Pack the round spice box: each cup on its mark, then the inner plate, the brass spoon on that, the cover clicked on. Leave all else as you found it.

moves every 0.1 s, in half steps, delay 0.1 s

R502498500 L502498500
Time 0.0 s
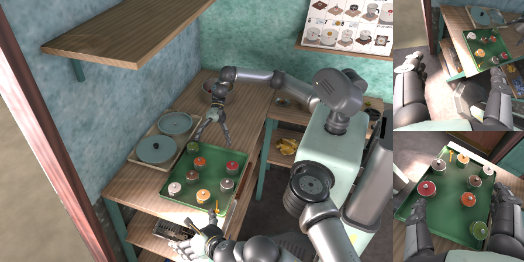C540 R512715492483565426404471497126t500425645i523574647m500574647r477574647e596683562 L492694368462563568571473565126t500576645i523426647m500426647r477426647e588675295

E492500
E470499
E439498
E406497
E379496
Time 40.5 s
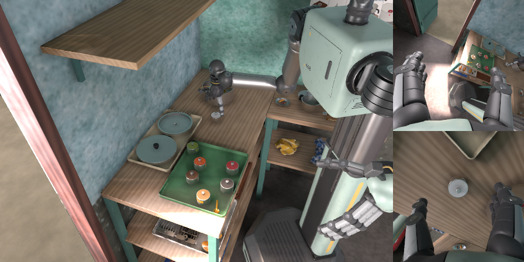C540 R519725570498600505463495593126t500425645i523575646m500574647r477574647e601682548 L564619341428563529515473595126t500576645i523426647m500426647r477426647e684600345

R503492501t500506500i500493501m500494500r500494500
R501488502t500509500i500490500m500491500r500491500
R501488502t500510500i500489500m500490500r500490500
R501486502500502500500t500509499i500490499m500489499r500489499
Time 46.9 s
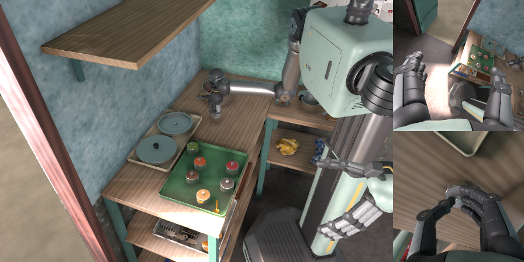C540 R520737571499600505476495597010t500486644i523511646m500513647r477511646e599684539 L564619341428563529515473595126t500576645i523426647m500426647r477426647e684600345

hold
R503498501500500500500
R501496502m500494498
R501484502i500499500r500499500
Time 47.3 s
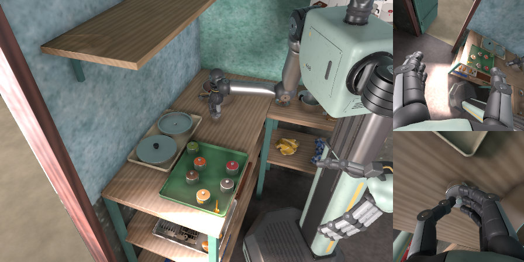C540 R520737571499600505477495597009t500487644i523509645m500514647r477509645e599684539 L564619341428563529515473595126t500576645i523426647m500426647r477426647e684600345

R501466502
R502442505502508504500
R503422512506518508500
R507414530507524510500
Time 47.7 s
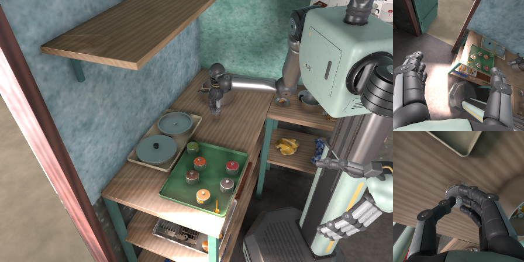C540 R520727572497600507481493598009t500487644i523508645m500514647r477508645e601683545 L564619341428563529515473595126t500576645i523426647m500426647r477426647e684600345

R509418555506528508500
R509436579505530507500
R510460596505530507500
R509480605503530503500
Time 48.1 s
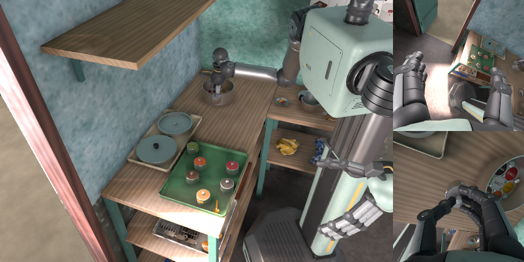C540 R521712585493599513503487599009t500487644i523508645m500514647r477508645e603678558 L564619341428563529515473595126t500576645i523426647m500426647r477426647e684600345

R511492609502528499500
R511496609501528497500e464486527
R512498611498530496500e457480532
R513500608498530495500
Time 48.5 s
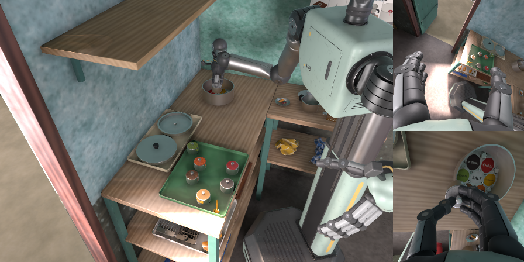C540 R524711612497599514527487595009t500487644i523508645m500514647r477508645e595674564 L564619341428563529515473595126t500576645i523426647m500426647r477426647e684600345

R510502598495526493500
R509506579495522493500
R507512551497516497500
R505512526499508498500m500492498
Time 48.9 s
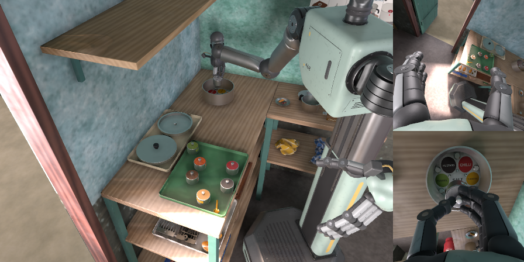C540 R526713628503600509542490590009t500487644i523508645m500514647r477508645e584670568 L564619341428563529515474595126t500576645i523426647m500426647r477426647e684600345

R502504510
hold
hold
hold
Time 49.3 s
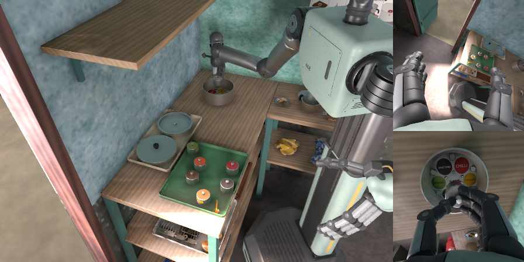C540 R526714630504599509543490590009t500487644i523508645m500513647r477508645e583670568 L564619341428563529515473595126t500576645i523426647m500426647r477426647e684600345

hold
hold
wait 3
R501510497
R502526499
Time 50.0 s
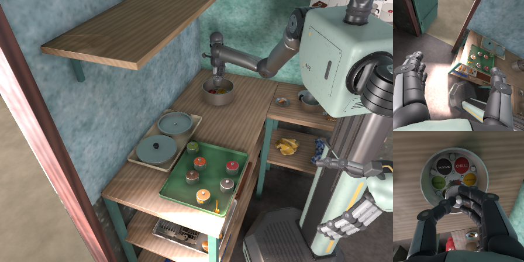C540 R526714630504599510543490590009t500487644i523508645m500513648r477508645e583670568 L564619341428563529515473595126t500576645i523426647m500426647r477426647e684600345

R502542499
R500552500499502498500
R501556502
R501550502500500500500
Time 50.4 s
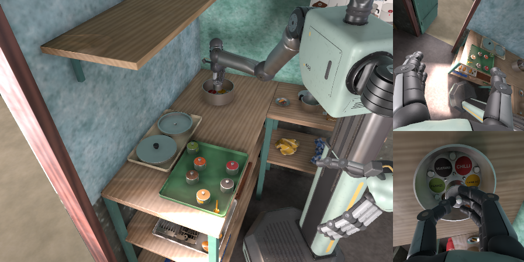C540 R525725630505599509543490590009t500487644i523508645m500513648r477508645e578672562 L564619341428563529515473595126t500576645i523426647m500426647r477426647e684600345

R503540501
R504530498m500492496
R502514499
R502504499
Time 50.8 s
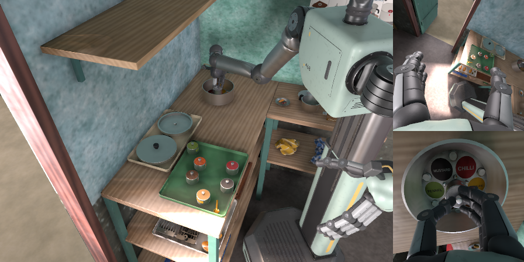C540 R525732630505600509543490590009t500487644i523508645m500513647r477508645e575673559 L564619341428563529515473595126t500576645i523426647m500426647r477426647e684600345

hold
hold
R502500499
R502506499
R502508499
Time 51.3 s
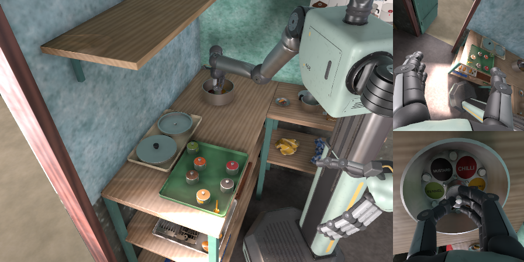C540 R525733629505599509543490590009t500487644i523508645m500513647r477508645e574673558 L564619341428563529515473595126t500576645i523426647m500426647r477426647e684600345

R502508499
R502508499
R502510499
R503508501
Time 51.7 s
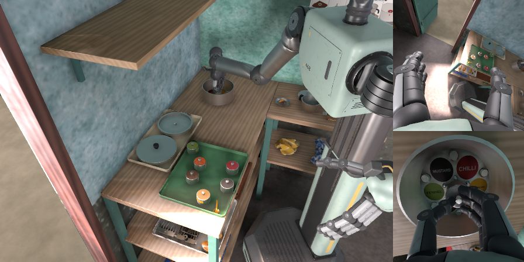C540 R525735629505599509543490590009t500487644i523508645m500513647r477508645e573673557 L564619341428563529515473595126t500576645i523426647m500426647r477426647e684600345

R503508501
R502498499
hold
hold
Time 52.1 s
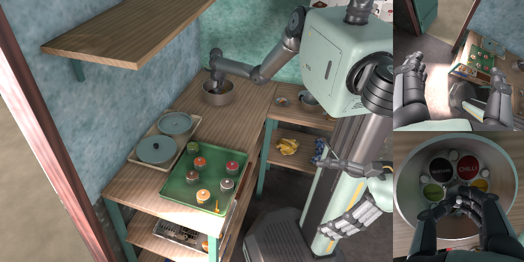C540 R526736629505599509543490590009t500487644i523508645m500514647r477508645e573673557 L564619341428563529515473595126t500576645i523426647m500426647r477426647e684600345

hold
hold
hold
Rt500503499m500492497
R502496499t500501500m500497499
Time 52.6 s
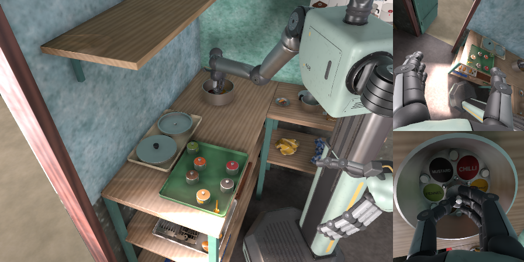C540 R525736629505599509543490590009t500487644i523508645m500513647r477508645e573673557 L564619341428563529515473595126t500576645i523426647m500426647r477426647e684600345

Rt500499500m500501500
R503492501i500501500r500501500
R503474501i500502500m500501500r500502500
R502452499t500499500m500501500
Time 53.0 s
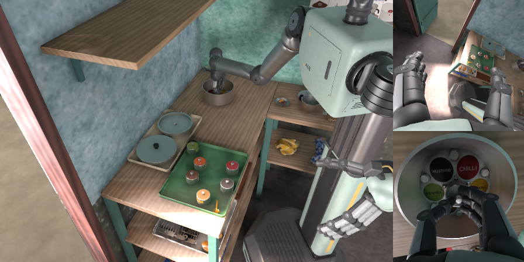C540 R526735629505599509543490590012t500485644i523509645m500515647r477509645e574673558 L564619341428563529515473595126t500576645i523426647m500426647r477426647e684600345

R502426495503496503500t500497500i500505500m500502500r500505500
R503414481507490506500t500494501i500508501m500504500r500508501
R505424447511482510500i500508501r500508501
R509450411514478511500
